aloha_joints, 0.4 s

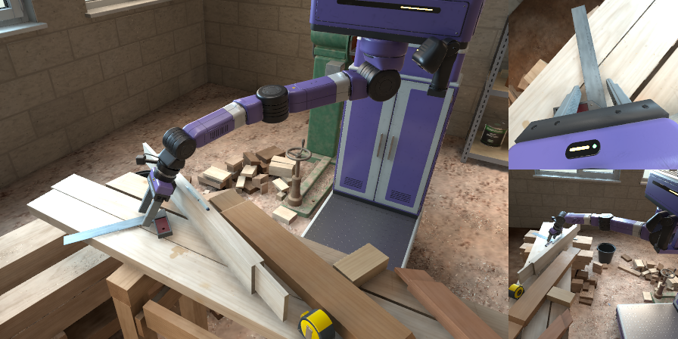R joints 49 84 -93 30 78 -55 -156, 1000 -481 22, 39 -31 -87, -62 -79 0, 58. Torso joints 271. Camera 1633 261 781, -73 -41 -54, -50 87 1
[0.847, 1.469, -1.631, 0.525, 1.366, -0.965, -2.720, 0.53, 0.271]

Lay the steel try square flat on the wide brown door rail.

[0.844, 1.461, -1.630, 0.519, 1.361, -0.958, -2.721, 0.53, 0.271]
